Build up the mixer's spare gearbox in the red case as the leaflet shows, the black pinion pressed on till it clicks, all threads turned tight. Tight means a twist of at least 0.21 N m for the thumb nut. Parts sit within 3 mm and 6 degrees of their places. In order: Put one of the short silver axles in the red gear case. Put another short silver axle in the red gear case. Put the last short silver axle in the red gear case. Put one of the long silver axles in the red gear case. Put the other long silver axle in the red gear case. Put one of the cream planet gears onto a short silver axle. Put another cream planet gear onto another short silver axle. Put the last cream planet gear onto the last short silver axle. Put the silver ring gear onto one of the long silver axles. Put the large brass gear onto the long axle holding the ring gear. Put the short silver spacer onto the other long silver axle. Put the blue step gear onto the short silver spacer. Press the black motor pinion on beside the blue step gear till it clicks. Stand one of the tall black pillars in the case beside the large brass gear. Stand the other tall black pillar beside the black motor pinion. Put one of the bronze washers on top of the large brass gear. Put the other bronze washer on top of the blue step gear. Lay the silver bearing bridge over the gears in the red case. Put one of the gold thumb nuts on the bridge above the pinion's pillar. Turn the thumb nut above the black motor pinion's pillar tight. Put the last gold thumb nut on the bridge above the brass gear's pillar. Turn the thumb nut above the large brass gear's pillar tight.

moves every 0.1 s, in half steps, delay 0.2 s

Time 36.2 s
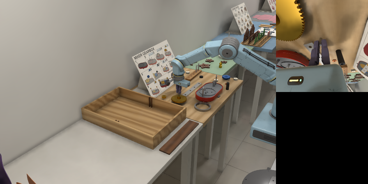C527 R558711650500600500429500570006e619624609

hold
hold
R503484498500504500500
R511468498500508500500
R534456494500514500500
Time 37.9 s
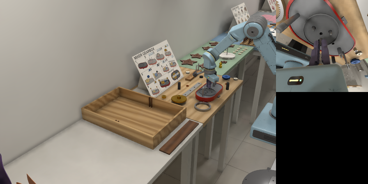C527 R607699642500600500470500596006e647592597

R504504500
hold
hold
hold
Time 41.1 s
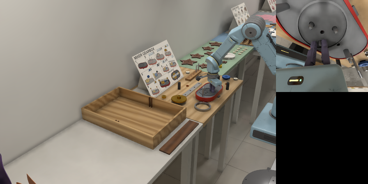C527 R609705642500600499473501596014e645594599

R497436539501484497500
R494446569501478497500
R491462593501474497500
R491482607502474496500
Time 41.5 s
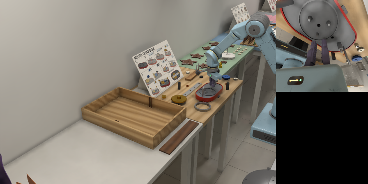C527 R609694648501600499465501594014e649592601

R490490610502474496500
R490496610502474496500
R491500607503476498500
R489500608503474498500
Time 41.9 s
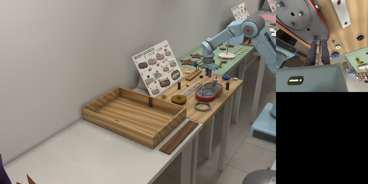C527 R607689671504600501447502585014e645598615

R489502613503474498500
R491502612503474498500
R491500607503474498500
R489500608503474498500
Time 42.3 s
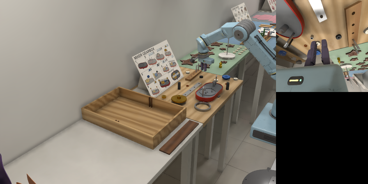C527 R604690695506600504432501573014e641609631

R489502608503476498500
R491502593503478501500
R491504579503480501500
R492506562503486501500
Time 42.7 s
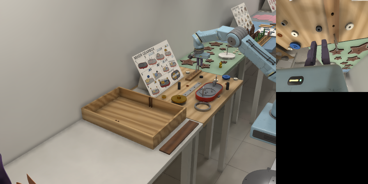C527 R602689719507600506419502559014e641625649

R494516541503490501500
R498514520502492499500
R500506507
hold
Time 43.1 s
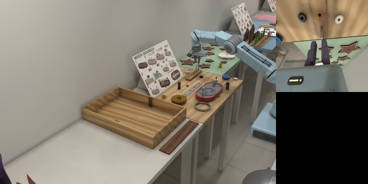C527 R601692731506599508413501550014e641637657

hold
hold
hold
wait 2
R497500499
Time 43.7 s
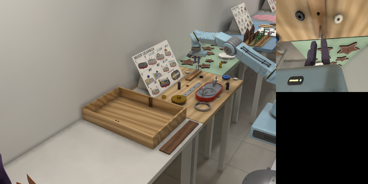C527 R601692731506599509413501549014e641638658

hold
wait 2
R500510500501500502500
R501520502
R500528500
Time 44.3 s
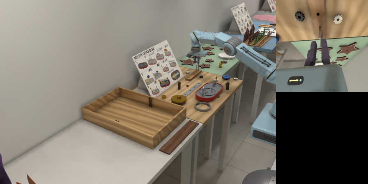C527 R601692731506599509413501549014e641637657

R502532499
R502528499
R500518500
R500508500
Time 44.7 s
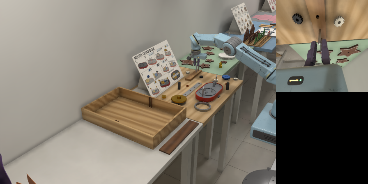C527 R601699731505599509413500549014e641638657

hold
hold
R500500500500502500486
hold
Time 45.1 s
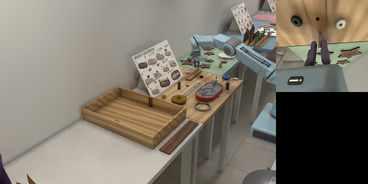C527 R601700731505599509413500549014e641638657

hold
hold
hold
hold
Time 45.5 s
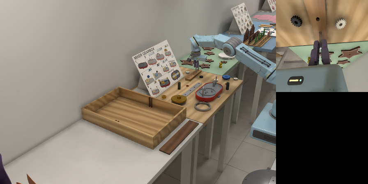C527 R601700731505599509413500550007e640638657

hold
hold
R500488500
R500472500
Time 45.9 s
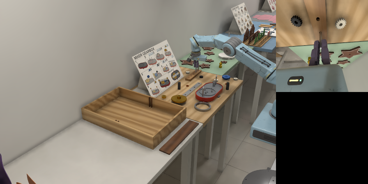C527 R601700731505599509413500550006e640639657

R501454497
R499448491
R499456470500502500500
R500470449500504500500
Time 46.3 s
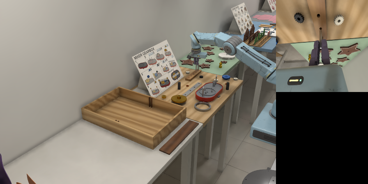C527 R601691730505599509413500550006e641635656

R502484425
R502494408500504500500
R501498398500504500500
R502500392500504500500
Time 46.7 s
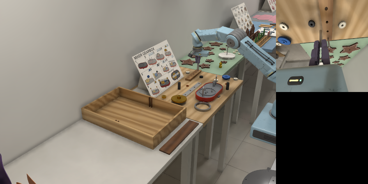C527 R601687715505599509415499552006e641618642

R503500390499504498500
R501498386499504498500
R502500388499504498500
R502500388500504500500
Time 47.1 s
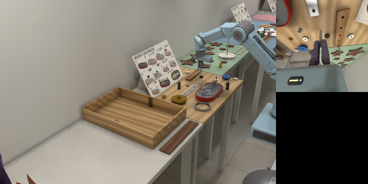C527 R601687691505599509416499554006e643604625

R500498389500506500500
R501498391
R501500391499504498500
R501500391499504498500
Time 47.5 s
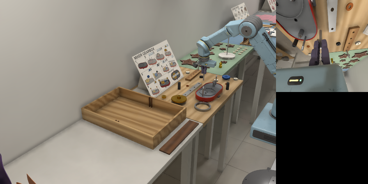C527 R602687666505599510418499557006e647595609

R501502402498504501500
R502506427
R502516455499502498500
R500526479499502498500
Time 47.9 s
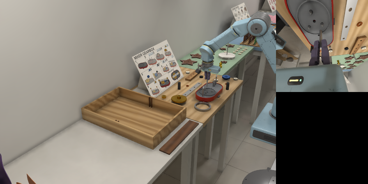C527 R603688645505599509420499559006e651590598

R500522496
hold
hold
hold
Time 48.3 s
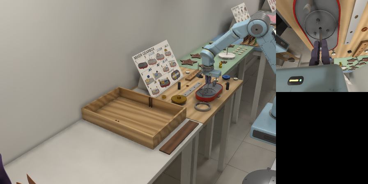C527 R603692642506599508420500560006e649591597

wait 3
R499502498
R498504497
R498506497
R498508497
R499510498
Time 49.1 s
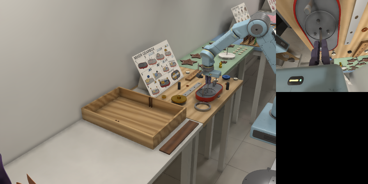C527 R602692642506599508420500560006e649591597

R499510498
R500508500
R500508500
R498510501
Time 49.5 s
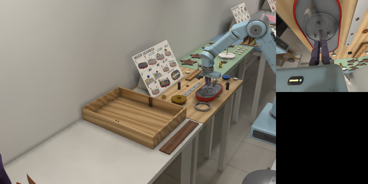C527 R602694642506599509420500560006e648592597

R498510501
R500508500
hold
hold
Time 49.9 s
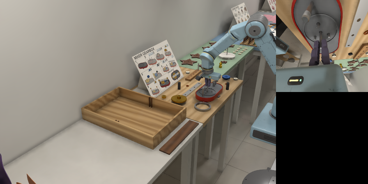C527 R602697642506599508420500560006e646593597

R500500500500500500510
R500500500500500500508
hold
hold
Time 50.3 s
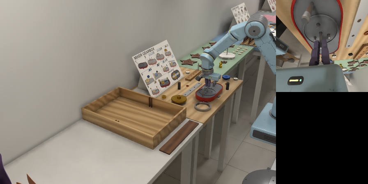C527 R602697642506599509420500560009e646593597

hold
hold
R497500502
R495496503
R497486502
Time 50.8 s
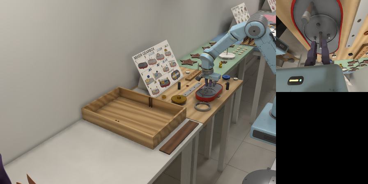C527 R602697642506599509420500560014e646593597

R501472502
R500462504
R501460513500498500500
R502474543502494499500
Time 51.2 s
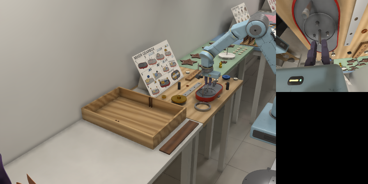C527 R602691643506599509420500560014e649591597

R505488576502492499500
R505498596502490499500
R505500608502488499500
R505500613502486499500
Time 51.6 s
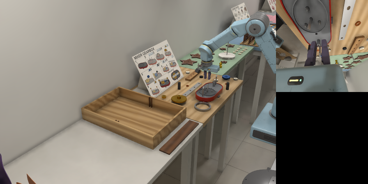C527 R602688657506599510417500555014e648593604

R505500613502486499500
R507500612502488499500
R507502612502488499500
R505500613504488500500
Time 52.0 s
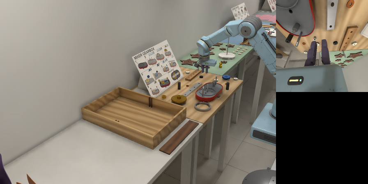C527 R603687682506599511412500547014e645600618

R505500613504488500500
R506500610502488499500
R506500610502488499500
R505500613503488501500
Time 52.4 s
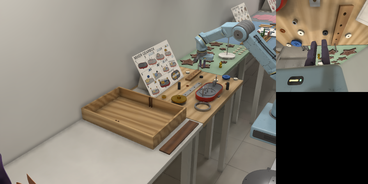C527 R605687706506599514408500538014e643610635

R504502611503486501500
R504506599503488501500
R505510585504490500500
R503518561503492501500
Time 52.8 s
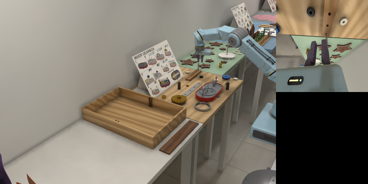C527 R606688730505599515404500529014e644626652

R500524535
R499516514502498499500
R499506503
R500500500
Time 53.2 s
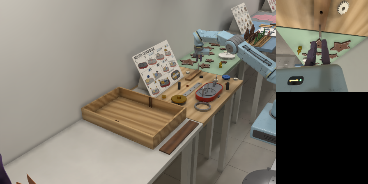C527 R606692739505598517403500525014e645637660

hold
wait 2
R501510502498500501500
R501520502
R501530502
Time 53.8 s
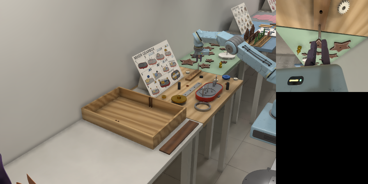C527 R606693739505598517403500525014e645637660

R500532500
R501528502
R502518499
R502508499
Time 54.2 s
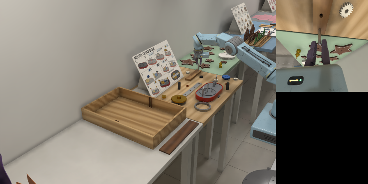C527 R606699740504599516403500525014e644639661

hold
hold
R500500500500500500486
hold
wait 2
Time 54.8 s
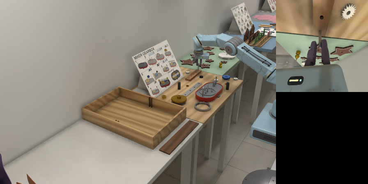C527 R607700739504599516403500525011e644639661

hold
hold
hold
hold
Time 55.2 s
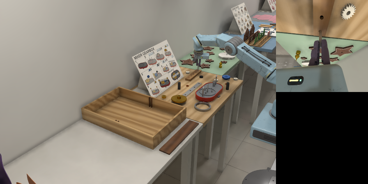C527 R607700739504599516403500525006e644639661

R500486500
R500472500
R501460490501502502500
R501458478500504500500
